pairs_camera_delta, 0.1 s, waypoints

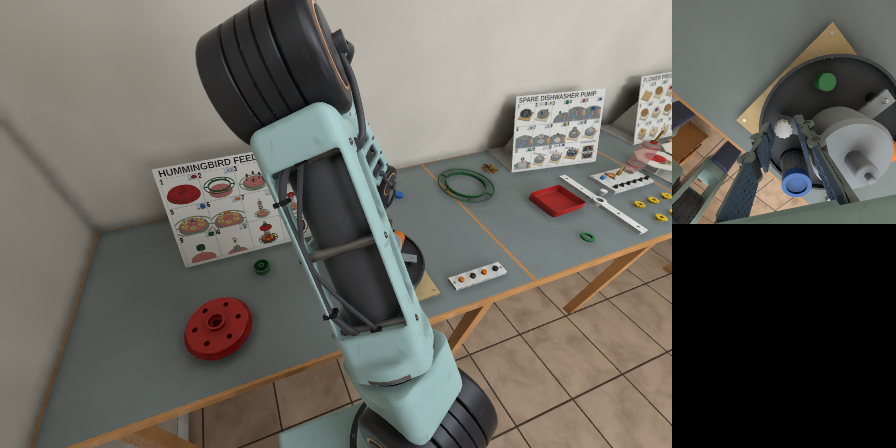R 73 109 753, 0 70 71, 17 -70 69, 33. Base. Camera 727, 0 -70 -71

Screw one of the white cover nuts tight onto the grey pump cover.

position x=+1 y=-1 z=-1 rotation rx=+0.0 ry=-17.9 rz=-18.0 | base forward=+0 left=+0 turn_left=+0.0
